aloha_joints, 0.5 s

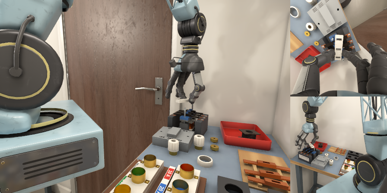R joints 6 16 13 121 -4 43 -78, 586 57 151, 1 2 -100, 4 100 2, 15, tips 0 -22 175, 30 94 176, 0 17 178, -30 95 176. Torso joints 480. Camera 88 -397 264, 53 83 -17, 84 -54 0
[0.097, 0.276, 0.224, 2.104, -0.067, 0.757, -1.360, 0.10, 0.000, -0.022, 0.175, 0.030, 0.094, 0.176, 0.000, 0.017, 0.178, -0.030, 0.095, 0.176, 0.480]

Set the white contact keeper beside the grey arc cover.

[-0.006, 0.209, 0.090, 2.195, -0.021, 0.725, -0.656, 0.00, 0.000, 0.013, 0.157, 0.030, 0.094, 0.176, 0.000, -0.033, 0.144, -0.030, 0.094, 0.176, 0.480]
